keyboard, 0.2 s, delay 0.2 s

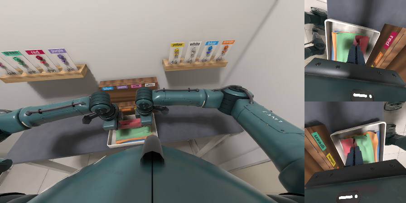R -32 466 280, -2 99 13, 13 13 -98, 3. L -176 464 259, -1 99 15, -14 -15 98, 3. Base. Head 0 48. Camera 543, 0 74 67, 100 0 0

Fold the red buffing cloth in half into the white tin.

R> d1 f8 s10 i1 x3 L> d1 f8 s9 i1 j1 x3
